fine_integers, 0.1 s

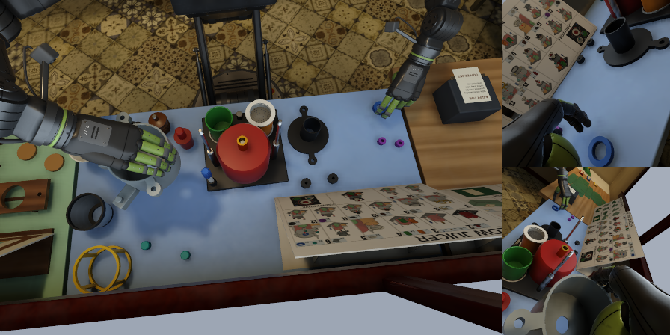R 518 -202 1032, 0 1 -100, 21 98 1, 96, tips 14 -23 117, 21 112 121, 4 110 124, -12 105 122, -28 102 104. L 362 437 811, 3 2 -100, -84 54 -1, 60, tips 15 -10 125, 24 -84 126, 6 -85 125, -10 -40 66, -21 -39 60. Base. Camera 722 1 1513, -29 2 -96, 13 99 -2
51828,-20244,103237,3294,31214,169,9600,1413,-2323,11746,2150,11159,12108,404,10981,12383,-1239,10525,12176,-2801,10217,10351,36160,43680,81107,-14847,27306,106,5961,1509,-967,12459,2375,-8381,12567,604,-8474,12538,-973,-4021,6628,-2095,-3901,5954,0,0,0

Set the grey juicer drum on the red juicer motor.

51692,-19614,105835,5721,30796,241,9600,1108,-922,12146,2022,9103,12713,451,9581,12548,-1153,9947,12311,-2798,10274,10335,36178,43673,81094,-14846,27310,97,5986,1520,-936,12460,2373,-8400,12567,601,-8493,12540,-978,-4028,6663,-2069,-3898,5939,-4,-19,1
